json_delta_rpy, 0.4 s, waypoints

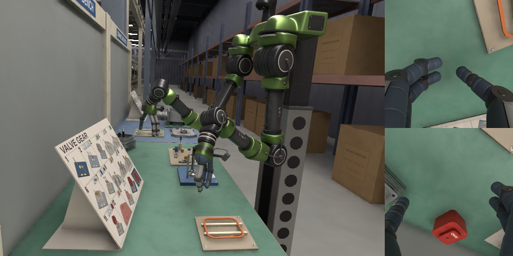R 566 -130 157, 7 -1 -100, -60 80 -5, 117, tips 0 -67 146, 12 66 147, -12 66 147. L 358 381 79, 0 0 -100, 50 87 0, 20, tips 0 19 145, 12 -18 146, -12 -18 147. Base. Camera 517 1180 437, -14 -97 -19, -99 13 6

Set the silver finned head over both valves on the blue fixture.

{"right": {"position": {"x": 79.4, "y": -86.2, "z": 0.9}, "rotation": {"roll": 2.8, "pitch": -2.4, "yaw": -30.8}, "grip": 0.93, "thumb": {"thumb_x": 0.0, "thumb_y": -0.1, "thumb_z": 0.0}, "index": {"index_x": 0.0, "index_y": 0.4, "index_z": -0.1}, "middle": {"middle_x": 0.0, "middle_y": 0.3, "middle_z": -0.1}}, "left": {"position": {"x": 0.2, "y": -0.1, "z": 0.2}, "thumb": {"thumb_x": 0.0, "thumb_y": -0.3, "thumb_z": 0.1}, "index": {"index_x": 0.0, "index_y": 0.4, "index_z": 0.1}, "middle": {"middle_x": 0.0, "middle_y": 0.1, "middle_z": 0.1}}, "base": {"forward": 0.1, "left": 0.0, "turn_left": 0.0}}
